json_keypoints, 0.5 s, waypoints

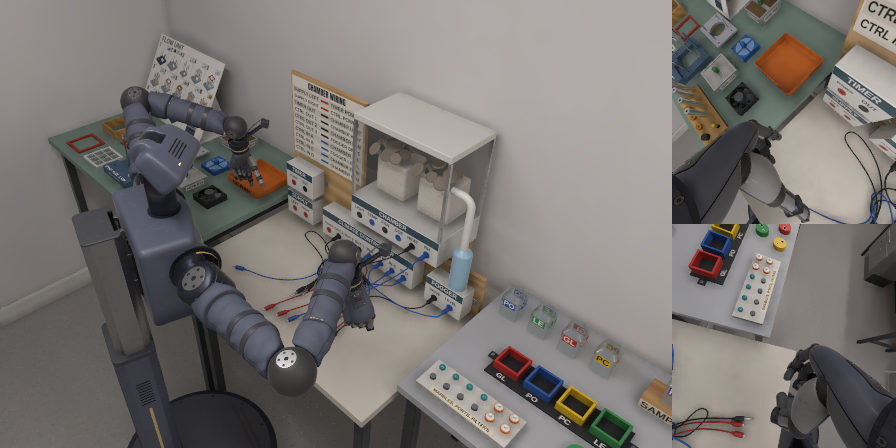R 411 -340 1059, 17 49 -85, 0 -87 -50, 9, tips 18 30 106, 18 64 108, 7 43 74, -10 40 66, -22 39 60. L 414 341 1056, 18 -49 -85, 1 -86 50, 70, tips 15 11 123, 16 -104 124, 6 -44 74, -10 -40 66, -21 -39 60. Base. Camera -143 -1209 2133, 39 69 -61, 88 -48 1
{"right": {"points": [390.0, -398.6, 1161.6, 410.9, -327.2, 1066.3, 410.9, -352.3, 1051.9], "thumb": [17.6, 29.8, 106.2], "index": [17.5, 64.2, 108.1], "middle": [6.7, 43.2, 73.6], "ring": [-10.2, 40.0, 66.0], "little": [-21.6, 38.6, 59.6]}, "left": {"points": [392.0, 400.3, 1157.7, 414.2, 302.0, 1078.4, 413.0, 380.0, 1032.8], "thumb": [15.2, 11.2, 123.3], "index": [15.5, -104.2, 124.3], "middle": [6.2, -44.1, 73.9], "ring": [-9.9, -40.2, 66.2], "little": [-21.0, -39.1, 59.5]}, "base": [0.0, 0.0, 0.000]}

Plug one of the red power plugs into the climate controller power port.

{"right": {"points": [388.4, -398.6, 1162.1, 410.0, -327.5, 1066.8, 410.0, -352.9, 1052.3], "thumb": [17.4, 30.3, 106.3], "index": [18.2, 63.3, 108.0], "middle": [6.6, 44.1, 72.8], "ring": [-10.3, 39.9, 66.0], "little": [-21.5, 39.7, 58.2]}, "left": {"points": [388.1, 411.1, 1142.6, 418.6, 324.6, 1060.1, 412.3, 371.3, 1028.4], "thumb": [15.3, -11.4, 112.4], "index": [16.6, -77.9, 107.6], "middle": [6.1, -44.1, 73.8], "ring": [-10.0, -40.3, 65.7], "little": [-21.6, -39.1, 60.1]}}
